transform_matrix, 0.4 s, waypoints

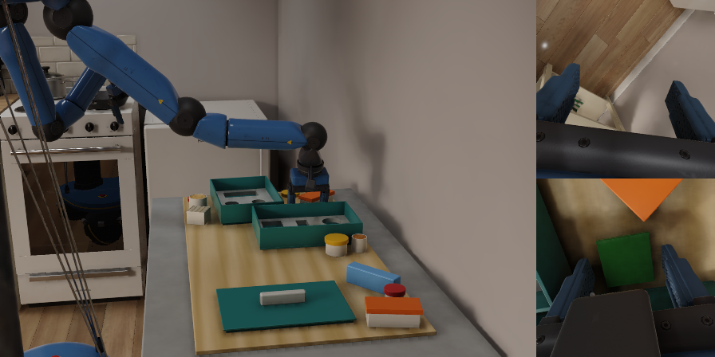R 576 -517 31, 12 21 -97, 86 -50 0, 76. L 496 299 189, 35 7 -93, 93 4 36, 94. Base. Camera -576 -1782 627, 60 75 -28, 78 -63 -1
right matrix: 0.491 0.863 0.119 0.576 0.837 -0.505 0.210 -0.517 0.241 -0.003 -0.970 0.031; gripper: 0.076
left matrix: -0.060 0.934 0.352 0.496 0.997 0.037 0.072 0.299 0.055 0.355 -0.933 0.189; gripper: 0.094
base: 0.000 0.000 0.000

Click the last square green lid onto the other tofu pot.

right matrix: 0.491 0.863 0.118 0.576 0.838 -0.505 0.207 -0.517 0.238 -0.003 -0.971 0.026; gripper: 0.036
left matrix: -0.060 0.934 0.352 0.497 0.997 0.037 0.072 0.299 0.055 0.355 -0.933 0.190
